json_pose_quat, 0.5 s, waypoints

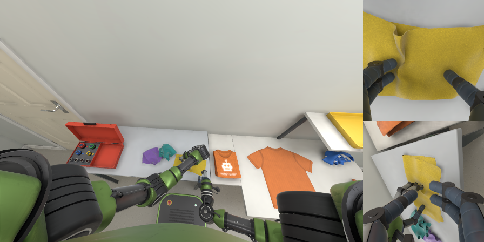R 297 -114 90, 65 8 -76, -76 14 -63, 18, tips 0 -18 145, 12 17 147, -12 17 147. L 404 -16 18, 0 5 -100, 8 100 5, 72, tips 0 40 145, 12 -47 145, -12 -51 145. Base. Camera 105 5 951, 59 5 -81, 8 -100 0
{"right": {"position": [0.297, -0.114, 0.090], "rotation": [0.285, -0.623, 0.701, -0.198], "gripper": 0.018, "thumb": [0.000, -0.018, 0.145], "index": [0.012, 0.017, 0.147], "middle": [-0.012, 0.017, 0.147]}, "left": {"position": [0.404, -0.016, 0.018], "rotation": [0.001, -0.039, -0.999, -0.023], "gripper": 0.072, "thumb": [0.000, 0.040, 0.145], "index": [0.012, -0.047, 0.145], "middle": [-0.012, -0.051, 0.145]}, "base": [0.000, 0.000, 0.000]}

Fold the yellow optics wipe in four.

{"right": {"position": [0.297, -0.115, 0.090], "rotation": [0.285, -0.623, 0.701, -0.199], "thumb": [0.000, -0.019, 0.146]}, "left": {"position": [0.403, -0.016, 0.016], "rotation": [0.001, -0.039, -0.999, -0.026], "gripper": 0.062, "thumb": [0.000, 0.041, 0.146], "index": [0.012, -0.042, 0.147], "middle": [-0.012, -0.036, 0.146]}}
